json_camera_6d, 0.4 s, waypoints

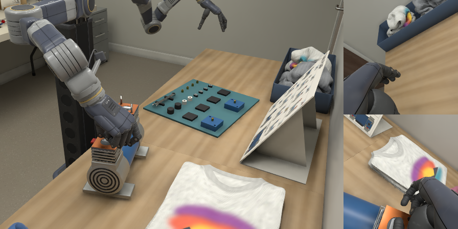R -132 69 836, -14 76 64, 95 29 -13, 12, tips 17 28 107, 18 66 108, 7 43 65, -10 42 59, -22 40 53. L 196 -425 1710, -5 87 48, -99 -11 10, 96, tips 15 12 123, 21 -106 124, 4 -106 125, -13 -107 122, -28 -104 102. Base. Camera 1425, 5 -87 -49
{"right": {"position": [-0.132, 0.069, 0.836], "rotation": [0.283, -0.590, 0.757, 0.949, 0.287, -0.131], "gripper": 0.012, "thumb": [0.017, 0.028, 0.107], "index": [0.018, 0.066, 0.108], "middle": [0.007, 0.043, 0.065], "ring": [-0.010, 0.042, 0.059], "little": [-0.022, 0.040, 0.053]}, "left": {"position": [0.196, -0.425, 1.710], "rotation": [-0.144, 0.474, -0.868, -0.988, -0.110, 0.105], "gripper": 0.096, "thumb": [0.015, 0.012, 0.123], "index": [0.021, -0.106, 0.124], "middle": [0.004, -0.106, 0.125], "ring": [-0.013, -0.107, 0.122], "little": [-0.028, -0.104, 0.102]}, "base": [0.000, 0.000, 0.000]}

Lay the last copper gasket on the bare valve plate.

{"right": {"position": [-0.133, 0.060, 0.828], "rotation": [0.285, -0.593, 0.753, 0.948, 0.289, -0.131], "gripper": 0.013, "thumb": [0.017, 0.028, 0.107], "index": [0.018, 0.066, 0.108], "middle": [0.006, 0.045, 0.080], "ring": [-0.010, 0.041, 0.065], "little": [-0.021, 0.039, 0.058]}, "left": {"position": [0.196, -0.424, 1.709], "rotation": [-0.144, 0.474, -0.869, -0.988, -0.110, 0.104], "gripper": 0.096, "thumb": [0.015, 0.012, 0.123], "index": [0.021, -0.106, 0.124], "middle": [0.004, -0.106, 0.125], "ring": [-0.013, -0.107, 0.122], "little": [-0.028, -0.104, 0.102]}, "base": [0.000, 0.000, 0.000]}
